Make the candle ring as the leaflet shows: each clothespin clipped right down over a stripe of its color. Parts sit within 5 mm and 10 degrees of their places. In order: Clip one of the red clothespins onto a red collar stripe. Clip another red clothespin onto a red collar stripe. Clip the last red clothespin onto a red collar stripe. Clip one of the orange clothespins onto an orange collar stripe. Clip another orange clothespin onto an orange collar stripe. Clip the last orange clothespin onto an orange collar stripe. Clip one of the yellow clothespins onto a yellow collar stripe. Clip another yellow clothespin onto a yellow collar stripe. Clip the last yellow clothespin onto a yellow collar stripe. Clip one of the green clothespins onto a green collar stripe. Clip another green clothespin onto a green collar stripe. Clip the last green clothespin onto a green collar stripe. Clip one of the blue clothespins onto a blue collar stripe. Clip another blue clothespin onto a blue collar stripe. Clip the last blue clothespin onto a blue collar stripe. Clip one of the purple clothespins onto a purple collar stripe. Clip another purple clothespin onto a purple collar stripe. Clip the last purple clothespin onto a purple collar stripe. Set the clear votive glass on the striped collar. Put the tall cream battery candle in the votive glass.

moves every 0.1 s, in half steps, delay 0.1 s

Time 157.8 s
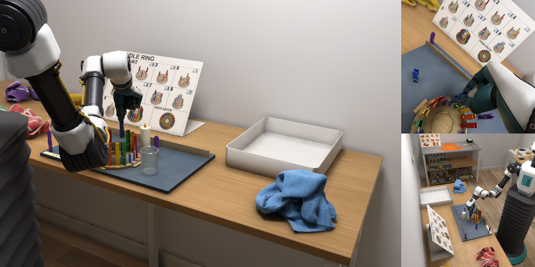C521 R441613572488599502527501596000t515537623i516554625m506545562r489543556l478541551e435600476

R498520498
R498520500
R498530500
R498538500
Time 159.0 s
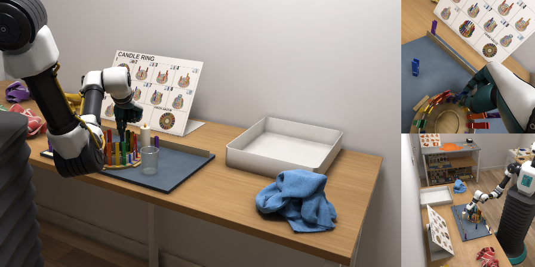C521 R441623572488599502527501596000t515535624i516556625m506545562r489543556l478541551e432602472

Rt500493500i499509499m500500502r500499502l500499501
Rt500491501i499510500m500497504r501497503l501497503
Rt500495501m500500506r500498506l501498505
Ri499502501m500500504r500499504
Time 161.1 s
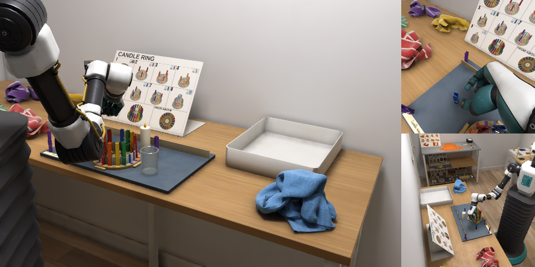C521 R418617583450586499511507599010t515529624i515564625m506544575r490540566l478539559e430599483

R476514501
R467526501
R465534501t500506500i500495500
R476530501500498500500
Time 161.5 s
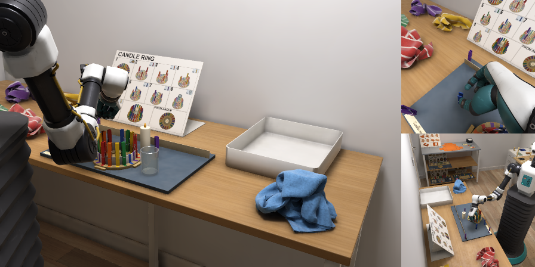C521 R414621584449586499511507599010t515529624i515564625m506544575r490540566l478539559e427599483

R488520498t500506500i501495500
R498508498t500505500i501495500
Rt500505500i501495500
Rt500504498i500496498m500500499
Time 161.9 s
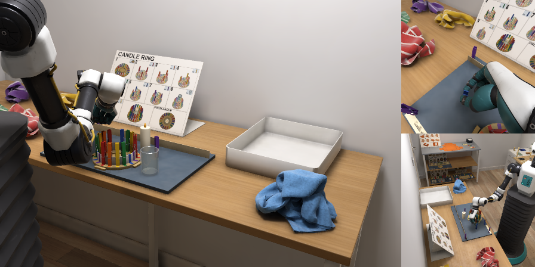C521 R412625584449586499510507599001t515535625i516558626m506544575r490540566l478539559e424600482

Rt500510496i501490496m500500497r500501498l501500498
Rt501515494i502485494r500500497
R496490499t502515494i503485494m500500497r500500497l501500497
R498480500500502500500t502515495m500500497r500500497
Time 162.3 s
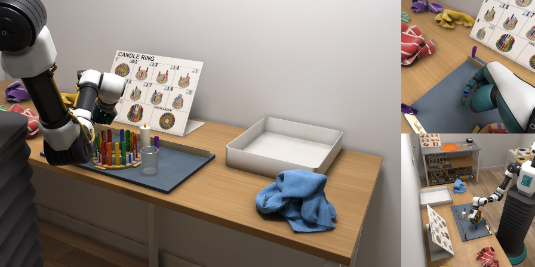C521 R412625584449586499510507599000t515538624i516556625m506544572r490540564l479539558e424600482

R501454496500500498500m500500497r500500497l501500498
R507420491500494498500m500500497r500500497l501500498
R526396475502482500500m500500497r500500497l500500498
R551394455504466501500
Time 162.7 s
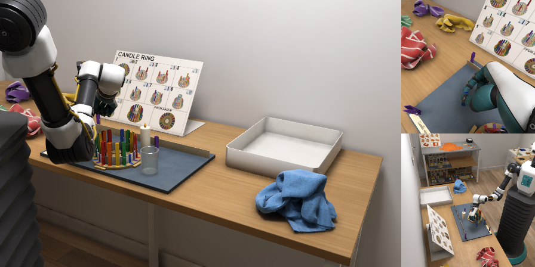C521 R413615583450587498508507599000t516539623i517555625m506544568r490540560l479539555e425600484

R572414435506452501500m500500497r500501497l500500498
R581432427508444501500
R586450419508440503500m500500497l500501498
R589464416507436505500
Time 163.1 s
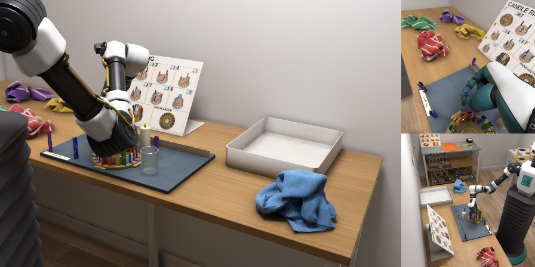C521 R426601571452587487478502598000t516539623i517555625m506544565r490541557l479539553e451592481

R593478410507432505500m500501498r499501499l500501499
R596494408507430507500
R584510419505438507500
R560524444503456506500r500502499l500501499
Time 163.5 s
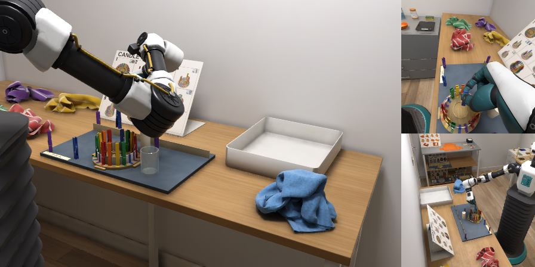C521 R444598554459587472439497579000t516539623i517555625m506545563r490542557l478541551e477573472

R530526470501476504500
R510516487
hold
hold
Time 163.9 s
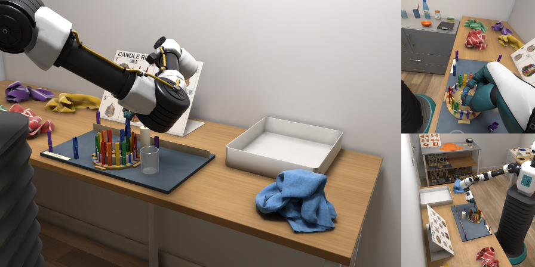C521 R450602548462586467428494569000t516539623i517555625m506545563r490543556l478541551e480569470

R500498498
R500502498500500498500
R500522498497506494500t503512496
R500542498493512491500
R498558498493512491500
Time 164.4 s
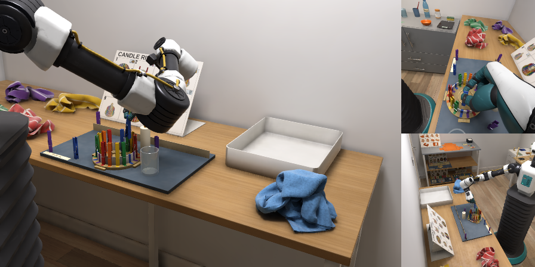C521 R451604548463587467428496570000t516539623i517555625m506545563r490543556l478541551e480570470

R498558498495508493500
R498544498499504496500
R498528500
R498518500
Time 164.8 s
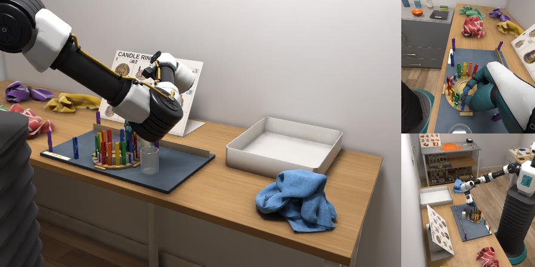C521 R451615548464587466433502574000t517539624i517555625m506545563r490543556l478541551e476575469

R498520500500500498500
R498530498
R498540500
R498530500
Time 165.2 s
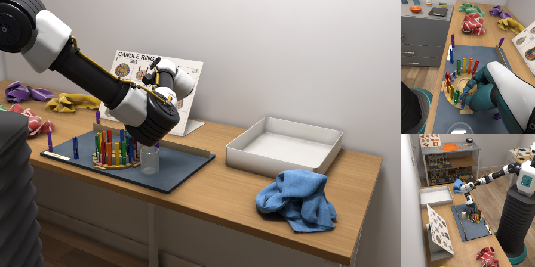C521 R451619548465587466433502574000t517539624i517555625m506545563r490543556l478541551e474577469

R498512500
hold
hold
Rt500507498i500494498
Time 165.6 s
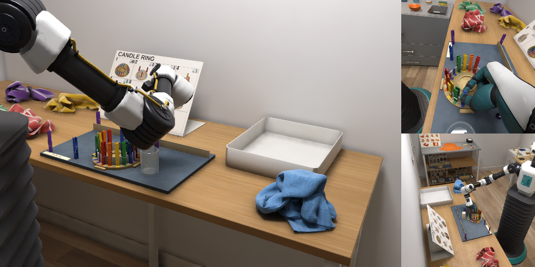C521 R451623548465587466433502574000t517539624i517555625m506545563r490543556l478541551e472579470

Rt499500500i500500501
Rt500498500i500502500
Rt500496500i500502499
Rt500492500i499507499m500500502r500499502l500499501
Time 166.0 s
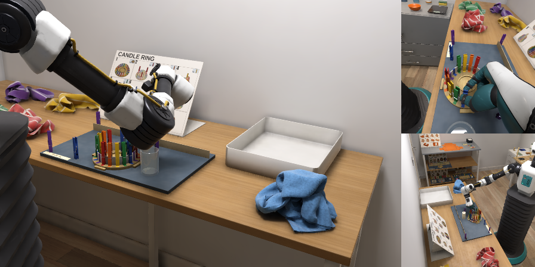C521 R451623548465587466433502574000t516537624i517558626m506545563r490543556l478541551e472579470

Rt499491500i499509500m500501504r500496504l501498505
Ri499507500m500499504r500499505l500499504
Rt499497500i499502500m500498507r500499503l500499503
R498490500m500499506r500501504l501499504
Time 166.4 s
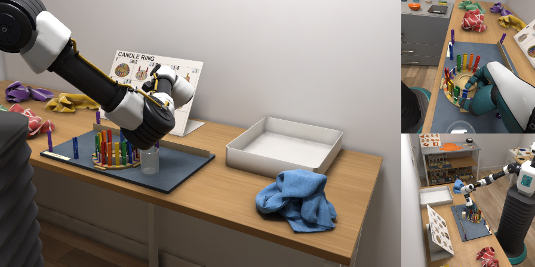C521 R451624548465587466433502574013t516528624i516567625m506545567r490541560l478540555e472579470

R498478500m500501504l501499504
R492460501503494496500t500503500m500500504r500499505l501500504
R479446503507486493500t500508499i500495499m500499501r500499502l500501501
R459448506516468486500t500502500i500499500m500499502r500499502l500500501
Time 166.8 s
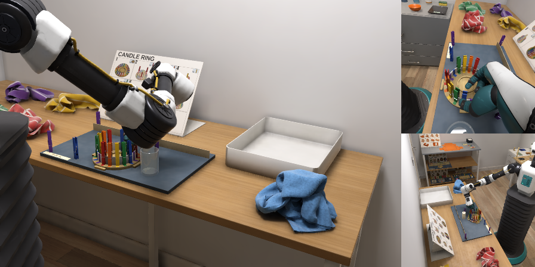C521 R451621548466588466432502573013t515528624i515567625m506544572r490541564l479539559e473578469

R438466507525450477500t500506499i501494499m500500499r500500499l500500499
R422484511534438473500t499500500i500500501m500500501r500500501l500500501
R418494511540434475500t500506499i500494499m500500499r500500499l500500499
R418498511543432480500t500496501i499502501m500500501r500500501l500500501
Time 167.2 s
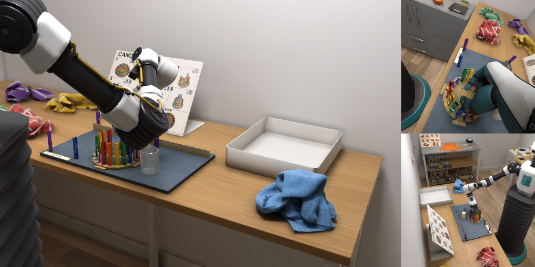C521 R442614550487595473415502552004t515534624i516562625m506543573r490540565l479539559e466583475

R422500507545432484500
R424502506546432488500
R429504504546432492500
R428506506547430498500t500499500
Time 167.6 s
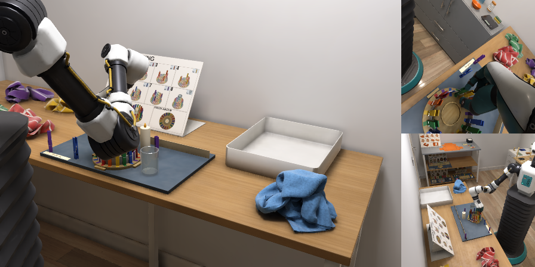C521 R428615553504600501401504511008t515530624i515564626m506543574r490540566l478539560e450593479

R430506506548430505500
R432508507545432510500
R438510507543436512500
R449512507535446513500
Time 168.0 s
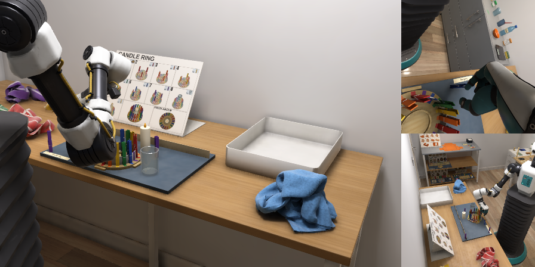C521 R415616555495595532406506468009t515530624i515564626m506543574r490540566l478539560e437598479

R463510507525460512500
R479506503513476508500
R490502503
hold
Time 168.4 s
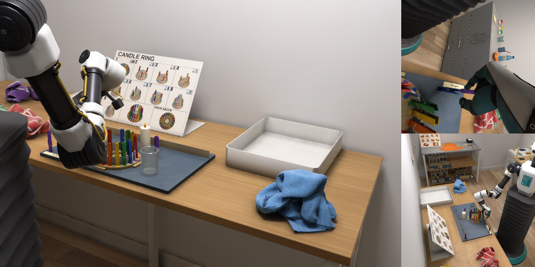C521 R407618557477587544418507443009t515530624i515564626m506543574r490540566l478539560e433600479

hold
hold
R496506497
R496514497
